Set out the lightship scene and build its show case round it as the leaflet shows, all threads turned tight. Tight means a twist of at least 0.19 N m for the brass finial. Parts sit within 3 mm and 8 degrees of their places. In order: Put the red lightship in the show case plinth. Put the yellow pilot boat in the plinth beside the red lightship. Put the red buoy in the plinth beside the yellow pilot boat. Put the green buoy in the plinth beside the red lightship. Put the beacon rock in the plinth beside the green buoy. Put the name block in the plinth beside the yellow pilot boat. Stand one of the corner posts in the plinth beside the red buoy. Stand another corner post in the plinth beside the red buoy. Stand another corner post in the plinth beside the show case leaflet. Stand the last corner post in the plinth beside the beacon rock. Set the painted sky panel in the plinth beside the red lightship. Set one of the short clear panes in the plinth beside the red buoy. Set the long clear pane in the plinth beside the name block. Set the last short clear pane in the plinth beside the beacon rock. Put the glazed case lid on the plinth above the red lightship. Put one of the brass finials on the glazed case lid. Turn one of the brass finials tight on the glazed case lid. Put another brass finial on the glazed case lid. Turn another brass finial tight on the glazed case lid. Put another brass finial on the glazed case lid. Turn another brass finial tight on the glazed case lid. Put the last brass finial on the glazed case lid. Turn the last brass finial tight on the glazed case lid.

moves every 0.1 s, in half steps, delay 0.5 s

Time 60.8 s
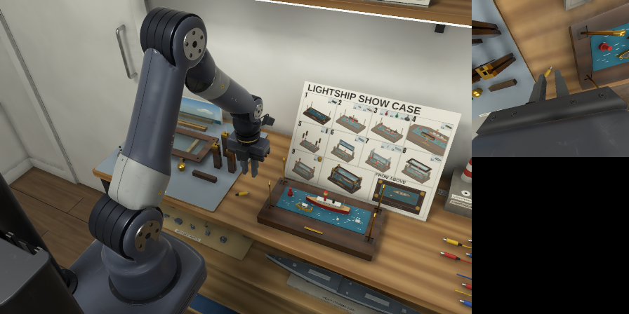C542 R494704455500600500587500451020e467578412

R384502547
R386500548501498503500
R388500547501498503500
R404502540
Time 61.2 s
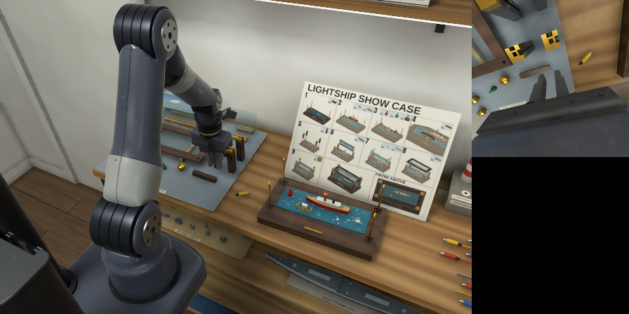C542 R468704465500600500588500452020e454577417

R425502531
R450510520
R475520511
R491520504
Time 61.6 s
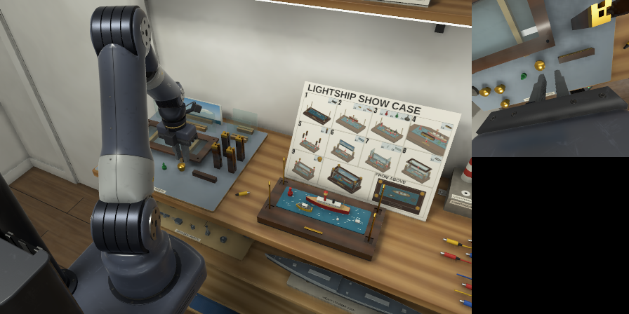C542 R442705475500600500589500454020e441579423

R498510499
hold
hold
R501498498500498500500
